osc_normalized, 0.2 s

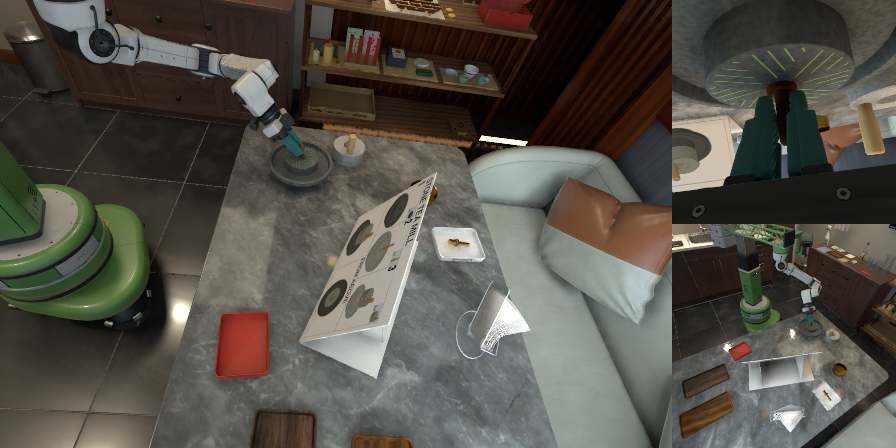R 815 -235 88, 56 -41 -72, 59 81 0, 12. Base. Camera 509 -1040 805, 33 54 -78, 92 -37 13

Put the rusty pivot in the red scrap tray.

[0.000, 0.000, 0.000, 0.000, 0.000, 0.000, 1.00, 0.000, 0.000, 0.000]
